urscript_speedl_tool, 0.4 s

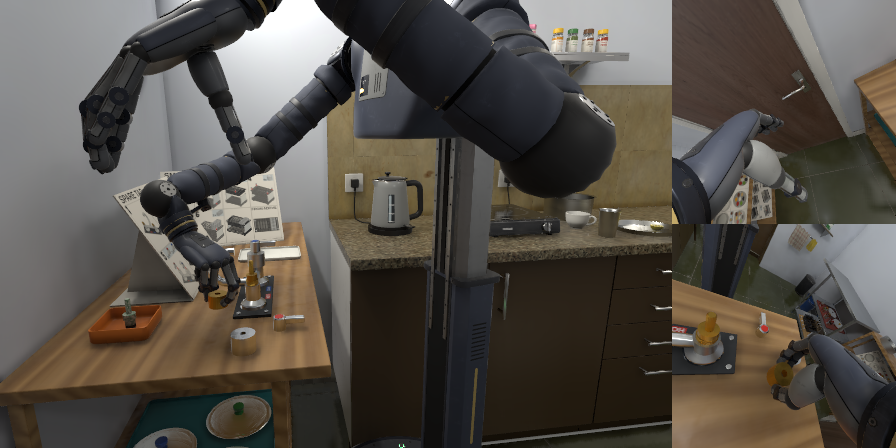R -241 313 746, 0 100 0, 93 0 -38, 29, tips 15 25 124, 24 70 125, 6 69 125, -10 41 57, -21 40 52. L -146 16 375, 0 100 0, 94 0 35, 96, tips 15 12 123, 21 -106 124, 4 -106 125, -13 -107 122, -28 -104 102. Base. Camera 392, 0 22 98, 100 1 0

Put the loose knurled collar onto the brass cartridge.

speedl(in_tool([0.030, 0.002, -0.122, 0.01, 0.00, -0.68]), a=5) # right
rq_move(217) # right
set_thumb([0.000, 0.000, 0.000]) # right
set_index([0.000, 0.000, 0.000]) # right
set_middle([0.000, 0.000, 0.000]) # right
set_ring([0.000, 0.000, 0.000]) # right
set_little([-0.001, 0.003, -0.003]) # right
speedl(in_tool([0.000, 0.000, 0.000, 0.00, 0.00, 0.00]), a=5) # left
rq_move(0) # left
set_thumb([0.000, 0.000, 0.000]) # left
set_index([0.000, 0.000, 0.000]) # left
set_middle([0.000, 0.000, 0.000]) # left
set_ring([0.000, 0.000, 0.000]) # left
set_little([0.000, 0.000, 0.000]) # left
set_base([0.000, 0.000, 0.000])
